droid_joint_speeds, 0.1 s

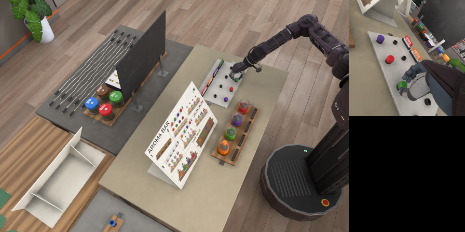R joints 90 84 -116 101 62 -32 37, 458 -417 33, 0 0 -100, 100 -5 0, 19, tips 13 25 103, 19 56 105, 5 57 104, -8 34 54, -18 33 49. Torso joints 664. Base. Camera 797 572 1201, 3 -55 -83, -99 7 -8

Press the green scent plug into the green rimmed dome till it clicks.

[0.00, 0.01, 0.00, 0.02, -0.02, -0.01, 0.01, 0.66, 0.000, 0.000, 0.000, 0.000, 0.000, 0.000, 0.000, 0.000, 0.000, 0.000, 0.000, 0.000, 0.000, 0.000, 0.000, 0.000, 0.000, 0.000, 0.00]
